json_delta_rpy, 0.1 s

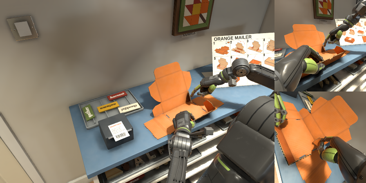R 469 -92 52, 6 3 -100, 78 62 6, 0, tips 33 78 94, 29 109 122, 6 40 64, -10 37 59, -22 37 55. L 370 64 36, 22 -72 -66, -87 15 -46, 0, tips 16 -42 124, 23 -55 126, 5 -53 125, -12 -50 120, -27 -50 110. Base. Camera -55 514 620, 75 -33 -58, -42 -90 -4

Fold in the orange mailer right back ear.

{"right": {"position": {"x": 5.0, "y": 6.5, "z": -6.1}, "rotation": {"roll": 1.5, "pitch": -1.7, "yaw": -0.2}}}
